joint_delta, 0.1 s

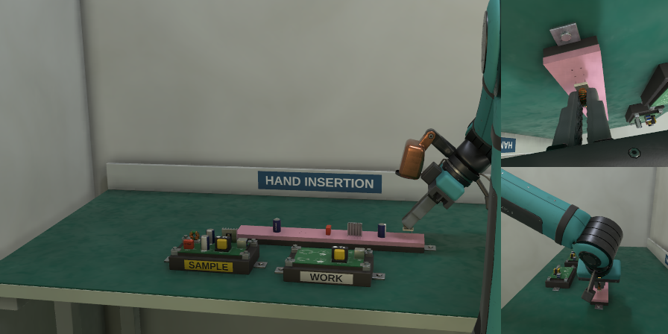R joints -12 -11 128 44 71 -109, 459 236 57, -16 64 -75, -97 -24 1, 7. Camera -851 -83 491, 87 44 -24, 44 -90 -2

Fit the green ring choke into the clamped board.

R464472509503491537493
